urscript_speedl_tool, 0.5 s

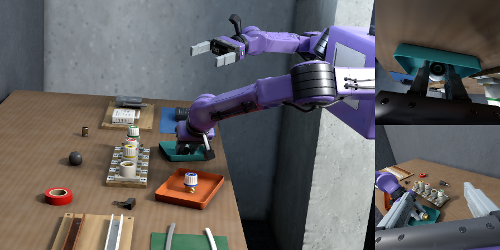R 82 347 1847, -72 16 -67, -69 -13 71, 94. L 37 585 1676, -20 73 65, -96 0 -29, 30. Camera 1412, 2 29 96, 100 -7 0

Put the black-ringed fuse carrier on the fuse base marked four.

speedl(in_tool([0.000, 0.000, 0.000, 0.00, 0.00, 0.00]), a=5) # right
rq_move(0) # right
speedl(in_tool([-0.025, 0.008, -0.037, -0.03, 0.04, 0.07]), a=5) # left
rq_move(200) # left
